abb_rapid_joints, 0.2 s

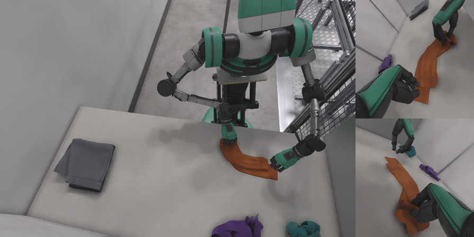R joints 29 56 -67 131 -2 -67 73, 390 -113 874, 20 4 -98, 97 13 20, 2, tips 15 33 125, 21 50 126, 3 51 126, -12 47 122, -27 49 110. L joints 44 24 -35 81 65 -78 -42, 533 80 919, -1 0 -100, -31 95 1, 3, tips 15 -38 124, 21 -56 125, 4 -56 125, -13 -57 122, -28 -59 109. Torso joints 322. Base. Camera 818 -356 1950, -49 -4 -87, 5 100 -8
T_ROB_R: MoveAbsJ [28.9,55.7,-66.7,131.4,-1.7,-66.8,72.9], vmax, fine, tool0;
T_ROB_R: g_MoveTo 2.3;
T_ROB_R: Set_thumb [15.4,33.4,124.8];
T_ROB_R: Set_index [21.3,50.5,125.7];
T_ROB_R: Set_middle [3.5,51.0,126.0];
T_ROB_R: Set_ring [-12.4,47.4,122.2];
T_ROB_R: Set_little [-27.1,49.1,109.6];
T_ROB_L: MoveAbsJ [44.2,23.5,-35.4,81.4,65.3,-77.8,-42.3], vmax, fine, tool0;
T_ROB_L: g_MoveTo 3.3;
T_ROB_L: Set_thumb [14.7,-37.7,124.1];
T_ROB_L: Set_index [20.8,-55.6,125.2];
T_ROB_L: Set_middle [4.0,-56.4,124.8];
T_ROB_L: Set_ring [-12.8,-56.6,121.6];
T_ROB_L: Set_little [-28.1,-58.7,109.4];
Set_torso [321.6];
Set_base [0.0,0.0,0.0];

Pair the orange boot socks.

T_ROB_R: MoveAbsJ [26.6,57.7,-66.9,133.0,-9.2,-63.9,76.0], vmax, fine, tool0;
T_ROB_R: g_MoveTo 0.0;
T_ROB_R: Set_thumb [20.3,74.1,103.9];
T_ROB_R: Set_index [18.3,26.1,113.2];
T_ROB_R: Set_middle [5.0,38.7,119.4];
T_ROB_R: Set_ring [-12.3,47.6,121.9];
T_ROB_R: Set_little [-27.5,49.5,109.6];
T_ROB_L: Set_thumb [14.8,-37.6,124.1];
T_ROB_L: Set_index [20.8,-55.2,125.5];
T_ROB_L: Set_middle [4.0,-56.5,124.8];
T_ROB_L: Set_little [-28.0,-58.5,109.4];
Set_base [0.0,0.2,0.0];
